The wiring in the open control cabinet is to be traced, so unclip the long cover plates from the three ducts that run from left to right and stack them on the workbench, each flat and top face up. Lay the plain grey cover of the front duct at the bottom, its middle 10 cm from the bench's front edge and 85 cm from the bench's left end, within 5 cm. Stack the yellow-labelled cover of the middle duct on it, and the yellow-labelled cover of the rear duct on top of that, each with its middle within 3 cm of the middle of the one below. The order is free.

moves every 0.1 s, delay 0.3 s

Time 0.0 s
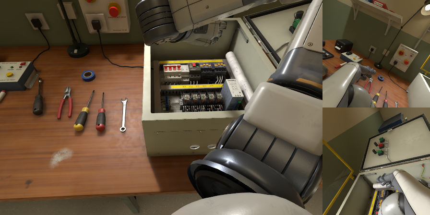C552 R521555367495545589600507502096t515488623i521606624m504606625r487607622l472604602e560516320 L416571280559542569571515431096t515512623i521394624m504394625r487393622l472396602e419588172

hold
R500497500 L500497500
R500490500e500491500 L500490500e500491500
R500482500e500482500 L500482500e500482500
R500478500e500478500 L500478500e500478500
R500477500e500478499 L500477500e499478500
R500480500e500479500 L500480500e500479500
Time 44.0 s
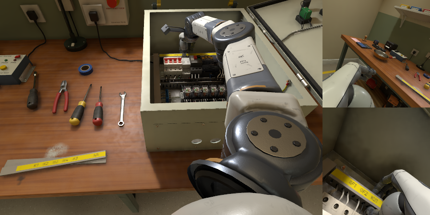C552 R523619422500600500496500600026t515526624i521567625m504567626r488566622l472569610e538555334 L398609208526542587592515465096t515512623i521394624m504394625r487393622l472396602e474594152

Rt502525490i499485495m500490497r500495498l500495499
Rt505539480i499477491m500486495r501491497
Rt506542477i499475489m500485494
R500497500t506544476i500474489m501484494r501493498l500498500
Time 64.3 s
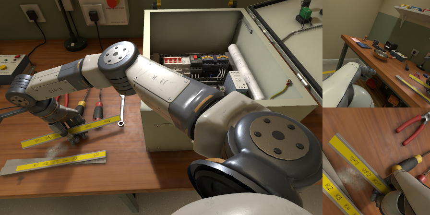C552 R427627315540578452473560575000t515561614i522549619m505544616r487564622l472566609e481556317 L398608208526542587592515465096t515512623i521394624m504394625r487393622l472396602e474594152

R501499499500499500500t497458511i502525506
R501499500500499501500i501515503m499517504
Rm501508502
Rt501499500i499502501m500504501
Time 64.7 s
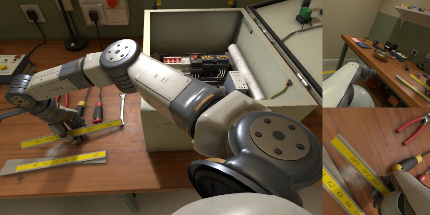C552 R428627314540578452471560575000t514551618i524560622m503557620r487571622l472573609e482556318 L398608208526542587592515465096t515512623i521394624m504394625r487393622l472396602e474594152

Ri498501501m501501500
Ri497501501m501500500
Rt501501499
Rt501501500i497501501m500499501
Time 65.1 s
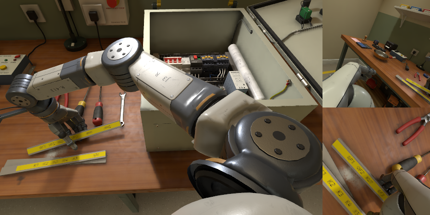C552 R428627314539579453470560574039t513519625i524572625m503573625r487573622l472575609e482555318 L398608208526542587592515465096t515512623i521394624m504394625r487393622l472396602e474594152

hold
Rt501500500m500499500
Rt501501500
Ri499502500
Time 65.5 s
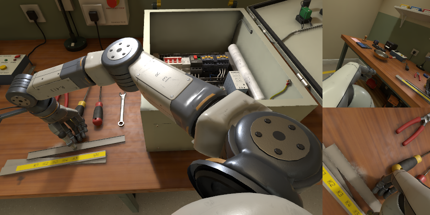C552 R428627314539579453470560574037t514521624i520571626m504573625r487573622l472575609e482555318 L398608208526542587592515465096t515512623i521394624m504394625r487393622l472396602e474594152

hold
R500500500i500503500
R500497500i500503500
R500492501t501499500i500504500m500501500r500501500
R501488502501500502500i502501500
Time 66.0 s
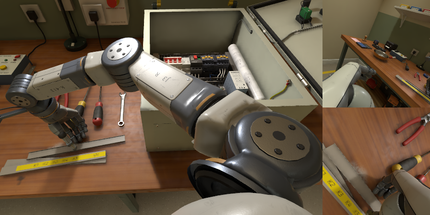C552 R428627314539579453470560574035t514522625i519571626m504572625r487573622l472575609e482556318 L398608208526542587592515465096t515512623i521394624m504394625r487393622l472396602e474594152

R502487501504501504500t500497500i502501500m500502500r500503500l500502500
R503489501508503506500
R504492500510504508500t500496500i501503500m500504500r500504500l500504500
R506494498512505509500
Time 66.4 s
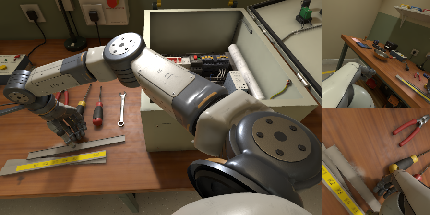C552 R428623315538580454469558575038t515521625i520574626m504573625r487574622l472575609e483554319 L398608208526542587592515465096t515512623i521394624m504394625r487393622l472396602e474594152

R507496498513506510500t500496500i500504500m500504500r500504500l500505500
R507496498513506510500l500503500
R506497497513506509500t500496500i500504500m500504500r500504500l500504500
R506497497514506509500
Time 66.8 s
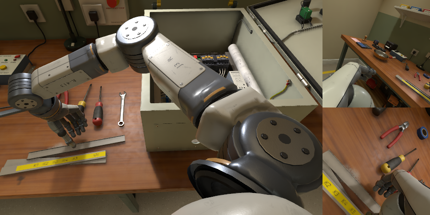C552 R430620315525591466469541586045t515517625i521577626m504577625r487578622l472579609e489548324 L398608208526542587592515465096t515512623i521394624m504394625r487393622l472396602e474594152

R506497497514506508500t500496500i500504500m500504500r500504500l500504500
R506497497513506507500
R505498497512506506500t500497500i500503500m500503500l500502500
R503498498509505505500i500501500r500501500
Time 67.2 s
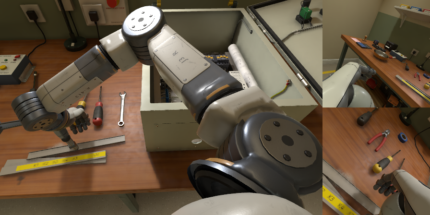C552 R433619314509598484473518594054t515513625i521581626m504581625r487582622l472584609e493545326 L398608208526542587592515465096t515512623i521394624m504394625r487393622l472396602e474594152

R502499499505503503500
hold
hold
hold
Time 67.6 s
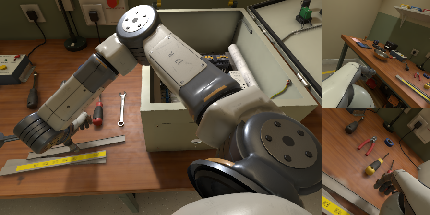C552 R434618314500600499479501598060t515510625i521584626m504584625r487584622l472587609e491544325 L398608208526542587592515465096t515512623i521394624m504394625r487393622l472396602e474594152

hold
Ri500501500
Rt500496500i499505500m500492498r500498499
Rt500489500i497512500m501477487r500482493l502489501
Rt500483499i495517499m502462466r502460472l504468493
Rt500483498i495515498m502470459r503461455l506455471
Ri497509498m502485470r503478456l505467453
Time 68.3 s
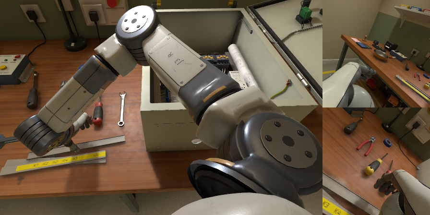C552 R434618314500600500480500598060t515509625i521585626m504584625r487584622l472587609e490544325 L398608208526542587592515465096t515512623i521394624m504394625r487393622l472396602e474594152

Rm501496486r501495477l502488463
Rm500498493l501499483
Rm500500495r500500498
Rr500500498l500500498
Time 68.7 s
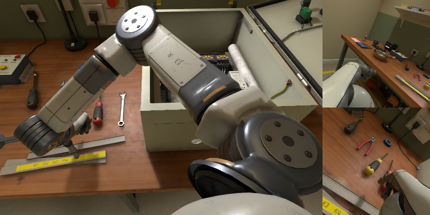C552 R434618314500600500480500598070t515490623i515605624m506544582r490540577l478539580e490544325 L398608208526542587592515465096t515512623i521394624m504394625r487393622l472396602e474594152

Rr500500498l500500498
Rt501515502i500491502r500500497l500501497
R499502500t501517500i500488502
R499504500t500515496i500487501
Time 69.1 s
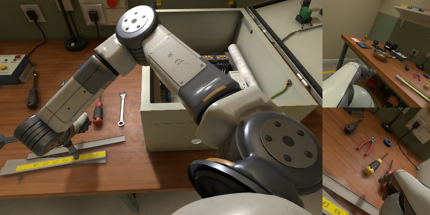C552 R434618314500600500480500598072t515488623i515606624m506543575r490540569l479539562e490544325 L398608208526542587592515465096t515512623i521394624m504394625r487393622l472396602e474594152

R500505500t500510489i500489493
R500505500t501511484i500489488
R499505500t501510487i501489483
R499505500t500508493i501490489
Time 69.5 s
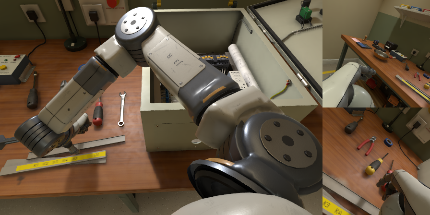C552 R434620314500600500480500598046t515506621i515591625m506543575r490540566l479539560e490545325 L398608208526542587592515465096t515512623i521394624m504394625r487393622l472396602e474594152

R499504500t500503497i501491494
R499504500t500505499i500497499
R499505500t500501499i500499499
R500505500t500508499i501493498m500500498r500501498l500500498
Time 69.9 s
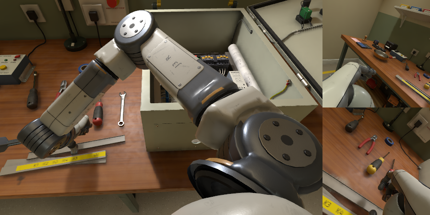C552 R434622314500600500480500598027t516518607i516576608m506543575r490540566l479539560e489546324 L398608208526542587592515465096t515512623i521394624m504394625r487393622l472396602e474594152

R500504500t500501500i500498499m500500499r500501500l500499500
R499504500t501508498i502491497m500500498r500500499l500500499
R499505500t501498500i500502501m500500501r500500501l500500501
R499505500t500498501
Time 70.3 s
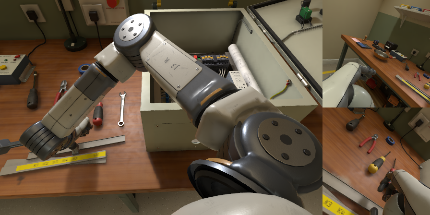C552 R434624314500600500480500598018t516523606i517570606m506543574r490540565l479539559e489547324 L398608208526542587592515465096t515512623i521394624m504394625r487393622l472396602e474594152

R500505500i499505502
R500504500
R499504500
R499505500
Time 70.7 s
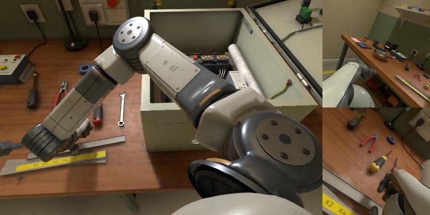C552 R433626314500600500480500598019t517523606i517570607m506543574r490540566l478539560e488549324 L398608208526542587592515465096t515512623i521394624m504394625r487393622l472396602e474594152

R499505500
R500503500
R500502500
hold
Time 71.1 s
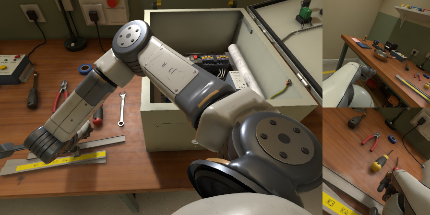C552 R433628314500600500480500598020t516523606i517571607m506543574r490540566l478539560e488550323 L398608208526542587592515465096t515512623i521394624m504394625r487393622l472396602e474594152

hold
hold
R497501502t500501500i500499500
R493503505t500504499i500497499m500500498r500500499l501500499
R491504507t501505500i500495500m500501500r500499500l501500500
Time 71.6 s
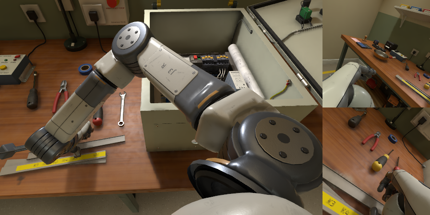C552 R433629314500600500480500598020t516523606i517571607m506543574r490540566l478539560e488551323 L398608208526542587592515465096t515512623i521394624m504394625r487393622l472396602e474594152

R490505508m500500501r500500501
R493506506i501496501m500500501r500500501
R496508503t500501500i500497500
R499509501t500502500i500498500
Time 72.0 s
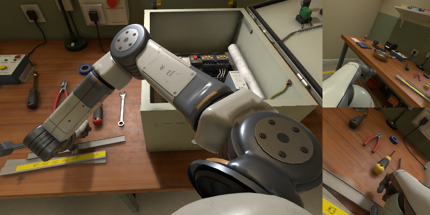C552 R430630316500600500480500598016t517526606i517569607m506544573r490540565l479539559e487551322 L398608208526542587592515465096t515512623i521394624m504394625r487393622l472396602e474594152

R499508501t500500499i500498499m500500499r500500499
R499505505t500501500i500499500m499500500r499500500
R499503508t500502499i500497499m500500499r500500499
R499503510t501505498i501495498m500500497r500500497l500500498
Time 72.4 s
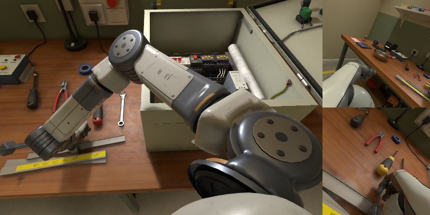C552 R428633318500600500480500598011t517529606i518565608m506544574r490540566l479539560e486554321 L398608208526542587592515465096t515512623i521394624m504394625r487393622l472396602e474594152

R498503510t501501500i500501500m500500501r501500500l499500500
R499503510t501499502m500500502r500500501l500500501
R499502510
R500498507
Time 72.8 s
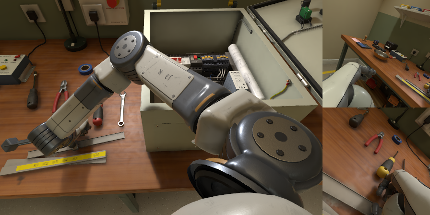C552 R427634321500600500480500598006t517531605i518561606m506543572r490540564l479539559e486554322 L398608208526542587592515465096t515512623i521394624m504394625r487393622l472396602e474594152

R500491503t499497500i499503500
R502489498
R505491495t499495500i499505500
R507494493
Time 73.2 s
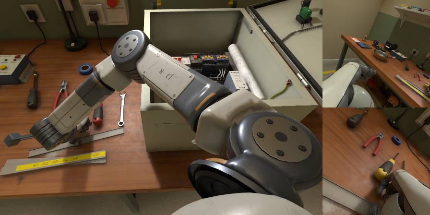C552 R427634324500600500480500598010t518529607i518564607m506543574r490540566l479539560e487554322 L398608208526542587592515465096t515512623i521394624m504394625r487393622l472396602e474594152

R508496492t500496500i500504500
R508497493
R507498494t500498500i500502500
hold
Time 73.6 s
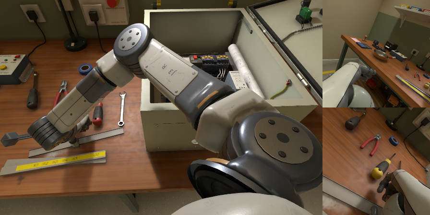C552 R429630322500600500480500598018t517524607i517570607m506543574r490540566l479539560e488552323 L398608208526542587592515465096t515512623i521394624m504394625r487393622l472396602e474594152

hold
hold
R500503499500498500500
R500505499500496500500
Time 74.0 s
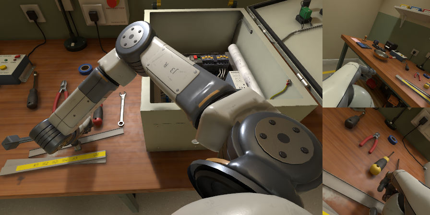C552 R432629320500600500480500598021t517522607i517572607m506543574r490540566l479539560e489551324 L398608208526542587592515465096t515512623i521394624m504394625r487393622l472396602e474594152

R500508499500495500500
R500509499500495500500
R500508500
R500507500500499500500
R500506500
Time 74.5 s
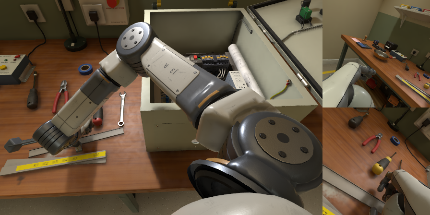C552 R431631320500600500475500597021t517522607i517572607m506543574r490540566l479539560e490552324 L398608208526542587592515465096t515512623i521394624m504394625r487393622l472396602e474594152

R500504500
R500502500
R500501500
hold
